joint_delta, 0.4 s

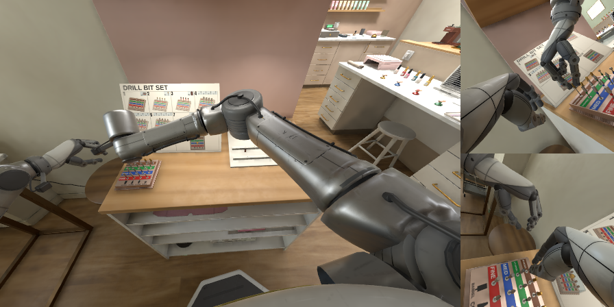R joints 91 8 -87 79 51 -56 71, 648 274 69, 6 4 -100, 82 57 7, 0, tips 17 40 135, 18 58 136, 7 47 75, -11 44 66. L joints 13 56 -3 109 81 -40 -19, 669 382 76, 47 -33 -82, -67 47 -57, 15, tips 16 -35 134, 24 -66 136, 6 -66 135, -11 -67 131. Torso joints 637. Base. Head -14 45. Camera 134 -16 518, 68 -17 -71, -24 -97 0

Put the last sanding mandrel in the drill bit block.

R487496494494487507503500t501504499i501495499m500500500r500500500 L500500500500500500500499t500501501i500500500m500500501r500499500 B500500500 E501500
